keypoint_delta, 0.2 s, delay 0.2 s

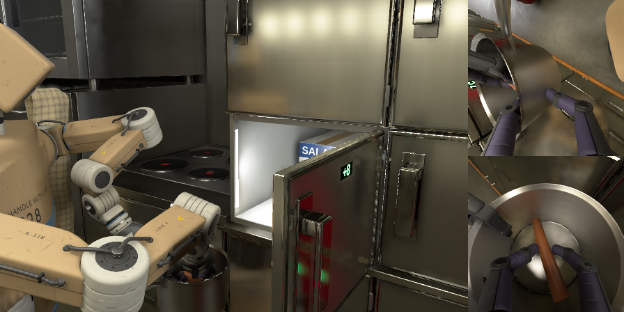R -103 504 873, -11 76 64, 99 0 17, 20, tips 0 -20 146, 0 17 146. L -189 512 894, 58 80 -12, -79 60 15, 0, tips 0 7 144, 0 -9 145. Camera 1275, 0 23 97, 100 1 0

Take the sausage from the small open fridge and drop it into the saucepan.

R500499500486501498513501503t500493500i500508500 L499499500503499499502499500t500477485i500534478
